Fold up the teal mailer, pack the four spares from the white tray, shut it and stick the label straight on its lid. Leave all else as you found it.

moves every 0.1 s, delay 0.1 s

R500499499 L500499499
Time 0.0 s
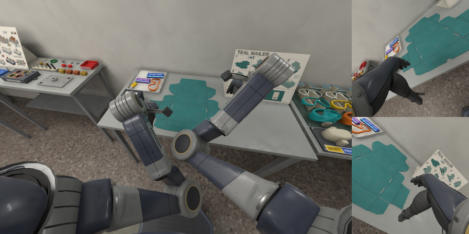C551 R564595352500600500512500599096t515488623i521606624m504606625r487607622l472604602e513588291 L477611335500600500488500401096t515512623i521394624m504394625r487393622l472396602e506607262 E507551

R500501499
R500504499e500505500 Le502501504
R499506499e500507500 Le503503506
R499505499e501506501 L500500499
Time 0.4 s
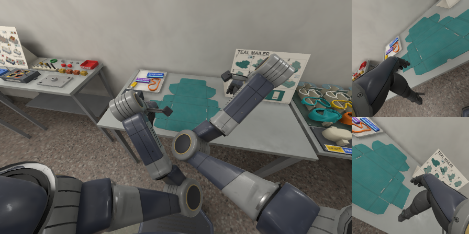C551 R564595352500600500512500599096t515488623i521606624m504606625r487607622l472604602e513588291 L477610335500600500488500401096t515512623i521394624m504394625r487393622l472396602e506606263 E507551

Re500503500
R500499499
hold
hold
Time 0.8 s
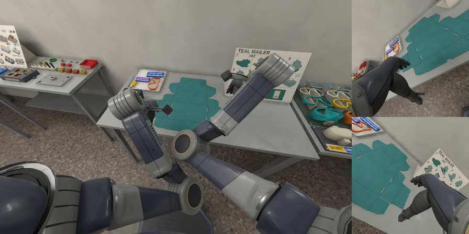C551 R564595352500600500512500599096t515488623i521606624m504606625r487607622l472604602e513588291 L477609335500600500488500401096t515512623i521394624m504394625r487393622l472396602e507606264 E507551

hold
Le494506503
Le487512505
Le485514506
hold
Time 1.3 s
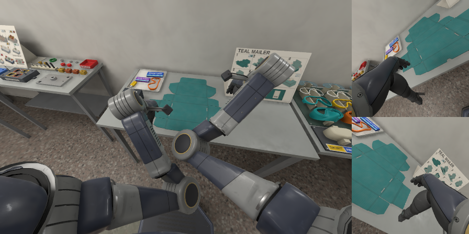C551 R564595352500600500512500599096t515488623i521606624m504606625r487607622l472604602e513588291 L477609335500600500488500401096t515512623i521394624m504394625r487393622l472396602e504609264 E507551

hold
hold
B501501498
B506506488
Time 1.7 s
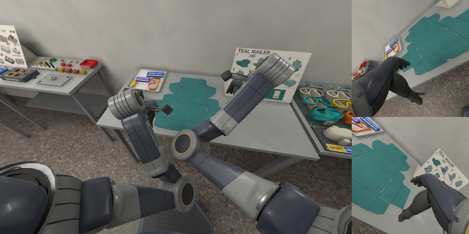C551 R564595352500600500512500599096t515488623i521606624m504606625r487607622l472604602e513588291 L477609335500600500488500401096t515512623i521394624m504394625r487393622l472396602e502610265 E507551

B516515470
B525523454
B529527446
B528525448
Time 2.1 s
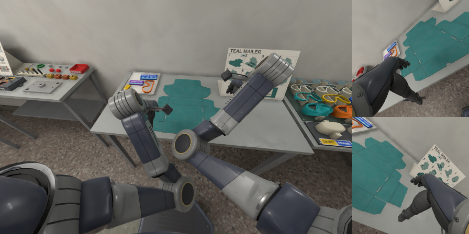C551 R564595352500600500512500599096t515488623i521606624m504606625r487607622l472604602e513588293 L476609336500600500488500401096t515512623i521394624m504394625r487393622l472396602e501610268 E507551

B522520459
L502497496 B512511477
hold
hold
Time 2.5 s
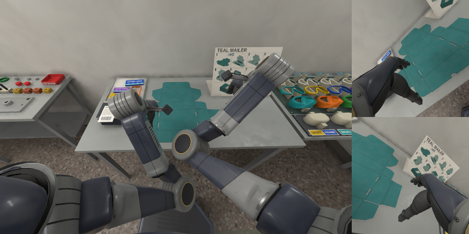C551 R564595351500600499512501599096t515488623i521606624m504606625r487607622l472604602e513588289 L477609334500600499488499401096t515512623i521394624m504394625r487393622l472396602e503610264 E507551

hold
hold
hold
hold
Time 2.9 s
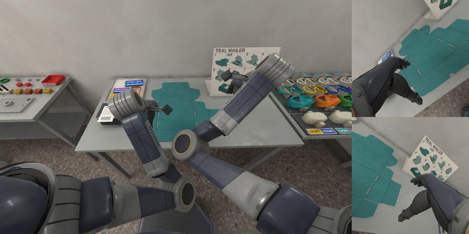C551 R564595352500600500512500599096t515488623i521606624m504606625r487607622l472604602e513588291 L477609335500600500488500401096t515512623i521394624m504394625r487393622l472396602e502610266 E507551

hold
hold
hold
hold
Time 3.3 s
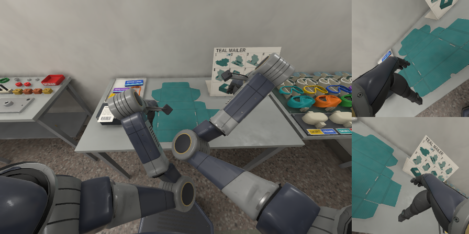C551 R564595352500600500512500599096t515488623i521606624m504606625r487607622l472604602e513588291 L477609335500600500488500401096t515512623i521394624m504394625r487393622l472396602e502610265 E507551

R500499500
R500496502502499500500
R500489507504498499500e505501504
R501482512507498498500e510502506
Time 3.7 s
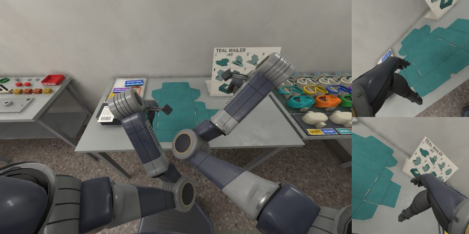C551 R564594353500600502511498599096t515488623i521606624m504606625r487607622l472604602e513588291 L477609335500600500488500401096t515512623i521394624m504394625r487393622l472396602e502610265 E507551

R501476517509496498500e512501508
R500470521511494497500e517500511
R498465523513493496500e521502512
R496462524514492496500e524503512
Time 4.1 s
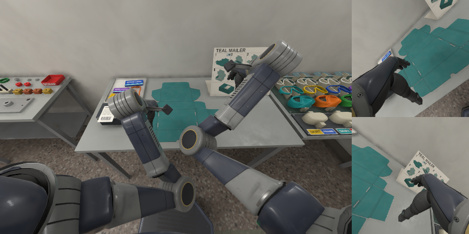C551 R564580364505598519502481598096t515488623i521606624m504606625r487607622l472604602e521588296 L477609335500600500488500401096t515512623i521394624m504394625r487393622l472396602e502610265 E507551

R493460524515490495500e527502512
R490459522514489494500e531502512
R486462520513487494500e535502512
R484468518511486493500e538501511
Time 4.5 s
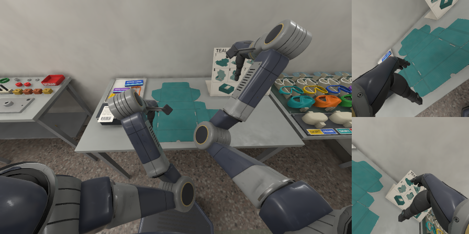C551 R561564374508592537486464592096t515488623i521606624m504606625r487607622l472604602e531589300 L477609335500600500488500401096t515512623i521394624m504394625r487393622l472396602e502610265 E507551

R482476516508485493500e539503508
R480485514505485493500e541501506
R480495511502485494500e542502503
R483505508499485495500e543501501
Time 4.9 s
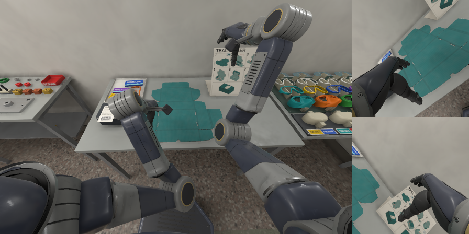C551 R551555382508587548459459581096t515488623i521606624m504606625r487607622l472604602e552589305 L477609335500600500488500401096t515512623i521394624m504394625r487393622l472396602e502610265 E507551

R486516505496486496500e543501498
R490524503493488497500e542500495
R495531501491489499500e540500493
R500535498489491500500e538499491
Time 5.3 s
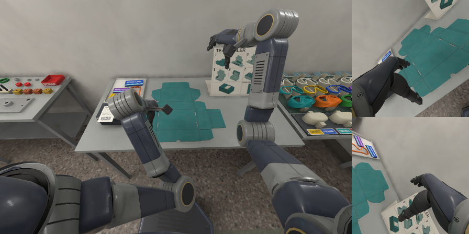C551 R547563384506591542443468576096t515488623i521606624m504606625r487607622l472604602e567589304 L477609335500600500488500401096t515512623i521394624m504394625r487393622l472396602e502610265 E507551

R504537495488493501500e535499490
R507536494487495502500e531498489
R509534493487497503500e527498489
R511530492489499504500e524498489
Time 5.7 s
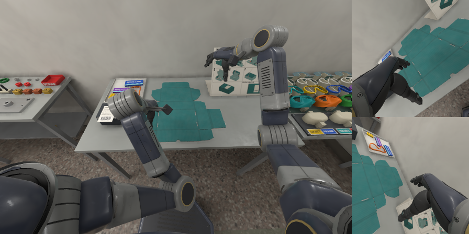C551 R550582381500598522436483575096t515488623i521606624m504606625r487607622l472604602e585588298 L477609335500600500488500401096t515512623i521394624m504394625r487393622l472396602e502610265 E507551

R511527491490499503500e521499489
R509522492491500503500e516498492
R507517493493500503500e511499494
R505511495496500502500e508499495
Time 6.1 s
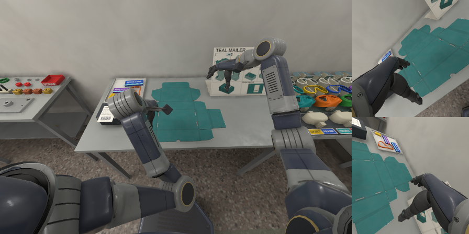C551 R554592377495600509437490577096t515488623i521606624m504606625r487607622l472604602e592587294 L476609335500600500488500401096t515512623i521394624m504394625r487393622l472396602e502610265 E507551

R502505497498500501500
R500501498
hold
hold
hold
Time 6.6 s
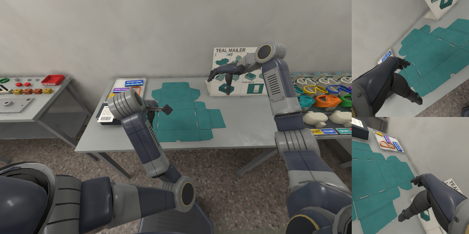C551 R555594377494600507437491577096t515488623i521606624m504606625r487607622l472604602e594588293 L477609335500600500488500401096t515512623i521394624m504394625r487393622l472396602e502610265 E507551

hold
hold
R499498498
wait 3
L499499500
L500497502501500499500
L502494506503501499500e498499506
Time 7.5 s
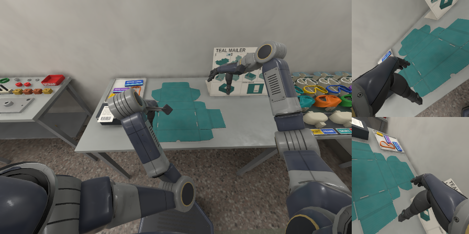C551 R555594376494600507437491577096t515488623i521606624m504606625r487607622l472604602e594587293 L477609335500600500488500401096t515512623i521394624m504394625r487393622l472396602e502610266 E507551

L503489510505502498500e497500510
L504485514506503497500e496499514
L505481518508503497500e495498516
L506476521510504497500e493498519
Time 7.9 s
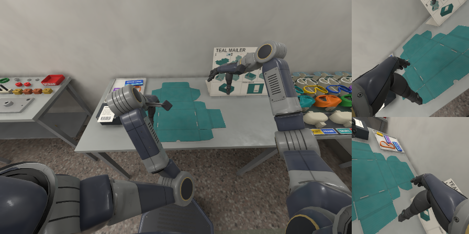C551 R555594376494600507437491577096t515488623i521606624m504606625r487607622l472604602e594587293 L478604340503600506485507401096t515512623i521394624m504394625r487393622l472396602e501610269 E507551

L507472523511505497500e491497522
L506468525512506497500e488497525
L506465525513506497500e485497527
L506462525514507498500e482497528
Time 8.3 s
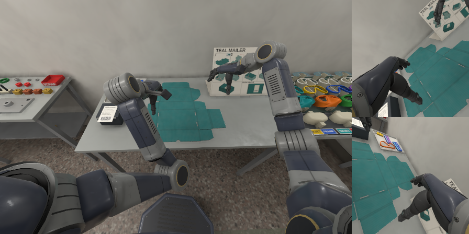C551 R555594376494600507437491577096t515488623i521606624m504606625r487607622l472604602e594588293 L482590353509597524477525406096t515512623i521394624m504394625r487393622l472396602e495608282 E507551

L505460524514508499500e479496530
L504460522514508499500e475496530
L504462519513509500500e470496529
L504465517512510502500e466495528
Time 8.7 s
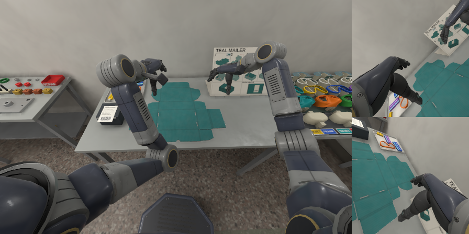C551 R555594376494600507437491577096t515488623i521606624m504606625r487607622l472604602e594587293 L485572364513590542467544417096t515512623i521394624m504394625r487393622l472396602e484605296 E507551

L502470515511509504500e463495526
L501475513509509505500e459495524
R499499499 L500482511506510505500e456494521
L497489510503509506500e453493518
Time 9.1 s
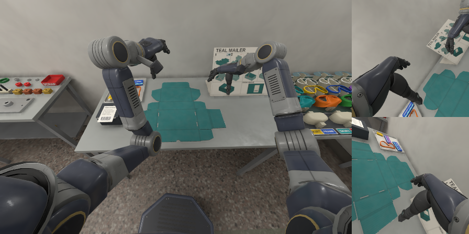C551 R555594376494600507437491577096t515488623i521606624m504606625r487607622l472604602e594588293 L487560371514584552452552430096t515512623i521394624m504394625r487393622l472396602e467602307 E507551

L495497509501508507500e451493513
L492504508499507506500e450494508
L488511507496506506500e450493504
L485517506494505506500e451491501
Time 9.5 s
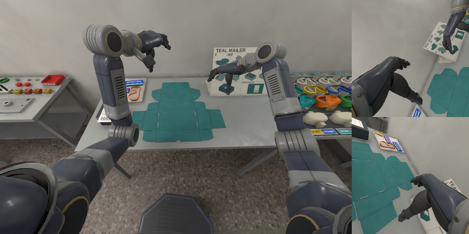C551 R555594376494600507437491577096t515488623i521606624m504606625r487607622l472604602e594588293 L485559375512585552440548436096t515512623i521394624m504394625r487393622l472396602e450600311 E507551

L482520505492504505500e452491497
L479524504490502504500e454491493
L477526502490500502500e456491489
L475527500489499502500e460492487
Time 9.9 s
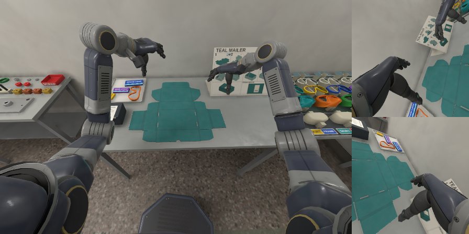C551 R555594376494600507437491577096t515488623i521606624m504606625r487607622l472604602e594587293 L475571378506592538433532433096t515512623i521394624m504394625r487393622l472396602e424594309 E507551

L474527499489499501500e464491486
L474527498489498500500e468492485
L474525496489496500500e472492485
L476523495490496499500e476493486
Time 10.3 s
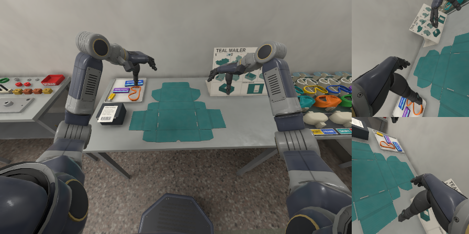C551 R555594376494600507437491577096t515488623i521606624m504606625r487607622l472604602e594588293 L464583377504597522435519427096t515512623i521394624m504394625r487393622l472396602e409591302 E507551

L479520495492497499500e480494487
L482516495493497499500e484495489
L485512495494497499500e488496491
L489509496496497499500e492497494
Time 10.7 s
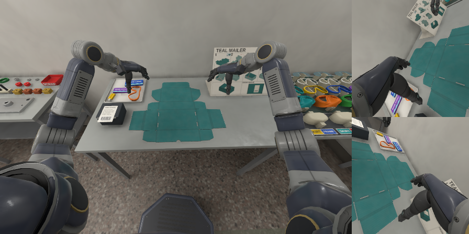C551 R555594376494600507437491577096t515488623i521606624m504606625r487607622l472604602e594587293 L455592375505599510439511422096t515512623i521394624m504394625r487393622l472396602e402589297 E507551

L494505497e496498497
L498501498499500500500
hold
hold
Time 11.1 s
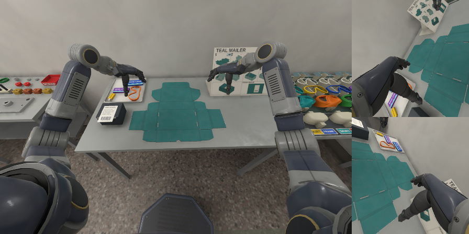C551 R555594376494600507437491577096t515488623i521606624m504606625r487607622l472604602e594587293 L452594374505600507441509420096t515512623i521394624m504394625r487393622l472396602e400588295 E507551

hold
hold
hold
L501498498
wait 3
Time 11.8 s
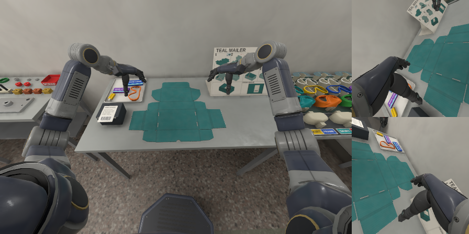C551 R555594376494600507437491577096t515488623i521606624m504606625r487607622l472604602e594587293 L452594374505600507440509420096t515512623i521394624m504394625r487393622l472396602e400588296 E507551

R500501499 L500501499
R500506499e500505501 L500507499e501507501
R500514499e500514501 L500515499e500515501
R501521499e499521501 L500521499e501521501
R500525499e499523500 L500524499e501524500
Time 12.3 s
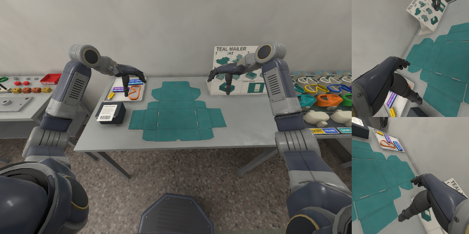C551 R555594376494600507437491577096t515488623i521606624m504606625r487607622l472604602e594589293 L452594374505600507440509420096t515512623i521394624m504394625r487393622l472396602e400590295 E507551

R500525499e499523500 L501524499e501524500
R500523499e499522500 L500523499e501523500
R500518499e499519501 L500518499e501519501
R500511499e499514503 L500511499e500514503
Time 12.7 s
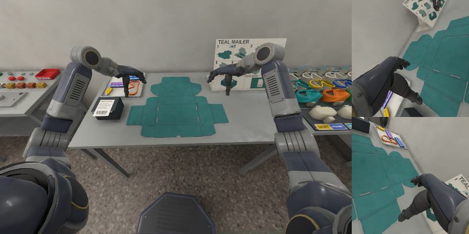C551 R555596376494600507437491577096t515488623i521606624m504606625r487607622l472604602e594589292 L452596374505600507440509420096t515512623i521394624m504394625r487393622l472396602e400590295 E507551

hold
hold
hold
hold
